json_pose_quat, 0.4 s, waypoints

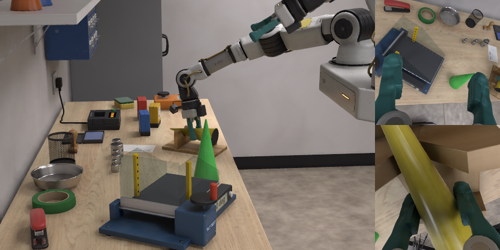R 506 -394 53, -15 17 -97, -51 -86 -7, 35. L 406 151 466, 80 -22 -56, -20 -98 10, 72. Camera 661 1580 645, -6 -96 -27, -100 7 -1
{"right": {"position": [0.506, -0.394, 0.053], "rotation": [0.063, -0.958, 0.261, 0.098], "gripper": 0.035}, "left": {"position": [0.406, 0.151, 0.466], "rotation": [0.090, 0.880, -0.066, 0.462], "gripper": 0.072}}

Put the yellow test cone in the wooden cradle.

{"right": {"gripper": 0.058}}
